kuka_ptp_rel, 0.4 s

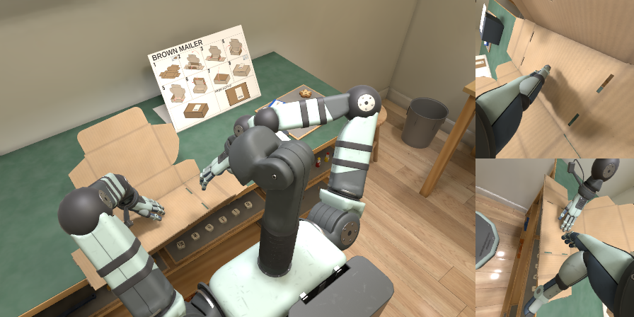R joints 157 38 51 125 42 -33 -51, 371 -120 938, -15 -20 -97, 55 80 -25, 81, tips 14 -31 90, 18 109 91, 4 110 92, -10 110 88. L joints 141 13 22 104 8 -29 -88, 497 126 820, 16 34 -93, -6 94 33, 25, tips 47 -87 63, 22 -120 81, 4 -129 85, -15 -122 82. Torso joints 564. Base. Camera -223 311 1753, 57 -44 -70, -61 -79 1

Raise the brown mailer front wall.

R: PTP_REL {A1 -1.38, A2 -9.01, A3 5.67, A4 4.94, A5 -0.32, A6 13.77, A7 28.77}
R: SET_thumb({thumb_x 0.1, thumb_y 9.5, thumb_z 6.6})
R: SET_index({index_x -0.1, index_y -14.1, index_z 9.4})
R: SET_middle({middle_x 0.0, middle_y -14.7, middle_z 9.4})
R: SET_ring({ring_x 0.1, ring_y -13.8, ring_z 9.6})
L: GRIP(10.2)
L: SET_middle({middle_x 0.1, middle_y 1.1, middle_z 0.6})
